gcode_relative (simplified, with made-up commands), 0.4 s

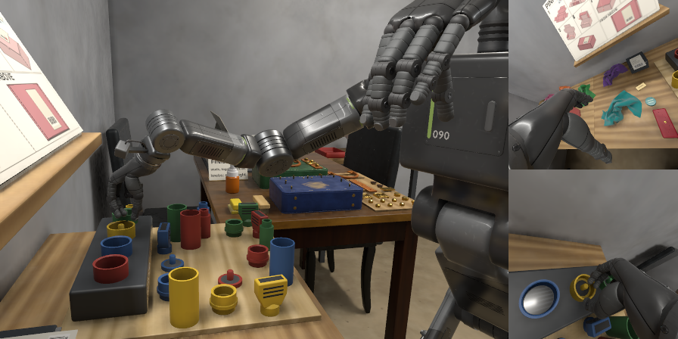R 599 -456 132, 0 0 -100, 48 -88 0, 27, tips 15 26 124, 23 68 125, 6 67 126, -10 41 66, -22 40 58. L 468 160 406, 0 0 -100, -100 0 0, 96, tips 15 12 123, 21 -106 124, 4 -106 125, -13 -107 122, -28 -104 102. Base. Camera 821 406 434, -54 -81 -22, -84 55 2

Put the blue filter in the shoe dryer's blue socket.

T1 G91 G1 X-56.1 Y59.4 Z-15.0 A-0.1 B0.1 C-6.5 S28.4
T1 M100 (little) 0.9 -1.1 0.5
T2 G91 G1 X-0.4 Y0.0 Z0.2
